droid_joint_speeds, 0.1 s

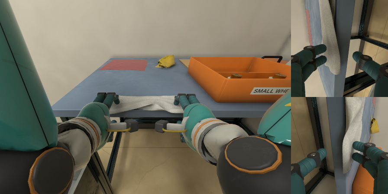R joints 80 37 -112 125 -1 -99 127, 440 -104 -11, 89 -2 -46, 46 0 89, 46, tips 0 -32 145, 12 31 146, -12 31 147. L joints 104 20 -136 124 -165 95 -22, 440 95 -7, 89 -1 -45, -45 -1 -89, 47, tips 0 33 146, 12 -31 147, -12 -31 146. Torso joints 482. Base. Head 0 32. Camera 198 0 199, 85 0 -53, 0 -100 0

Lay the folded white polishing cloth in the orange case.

[0.00, 0.00, 0.00, 0.00, 0.00, 0.00, 0.00, 0.63, 0.000, 0.000, 0.000, 0.000, 0.000, 0.000, 0.000, 0.000, 0.000, -0.01, -0.03, -0.03, -0.03, 0.00, -0.01, 0.03, 0.63, 0.000, 0.000, 0.000, 0.000, 0.000, 0.000, 0.000, 0.000, 0.000, 0.000, 0.000, 0.000, 0.00, 0.00, 0.00]
